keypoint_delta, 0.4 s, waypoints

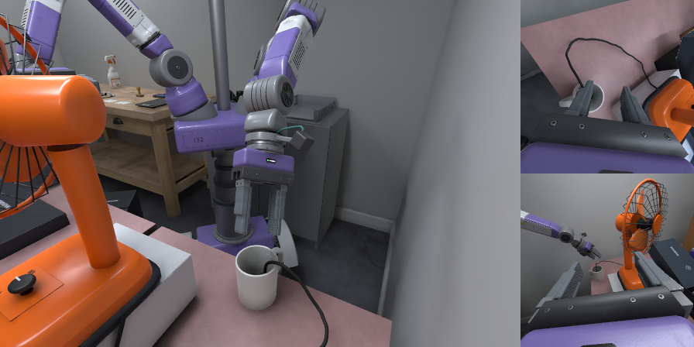R -375 83 525, 77 7 -63, -63 -5 -77, 94. L -6 276 347, -9 82 -57, -88 -33 -34, 50. Camera 463, 0 45 89, 100 1 0

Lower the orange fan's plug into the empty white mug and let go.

R500500500 L503456524493496498509502504
